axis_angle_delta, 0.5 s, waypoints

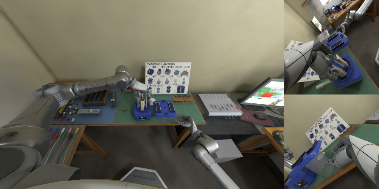R 517 -183 72, 33 92 -21, 94 -34 0, 4, tips 16 36 134, 17 65 136, 7 47 80, -11 44 72. L 565 70 184, 1 0 -100, -20 98 0, 67, tips 12 -9 134, 26 -92 135, 7 -92 135, -11 -46 61. Base. Head 8 46. Camera 134 11 684, 69 10 -72, 14 -99 0

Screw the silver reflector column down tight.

right position: 0.0 0.0 0.0; gripper: 0.4; thumb: -0.1 0.0 0.0; index: 0.0 0.0 0.0; middle: 0.0 -0.1 -0.1; ring: 0.0 0.0 0.0
left position: 0.0 0.0 1.7; gripper: 7.0; thumb: -0.1 0.1 0.0; index: 0.0 -0.2 0.0; middle: 0.0 -0.3 0.0; ring: 0.0 0.3 1.0
base: 0.0 0.0 0.0
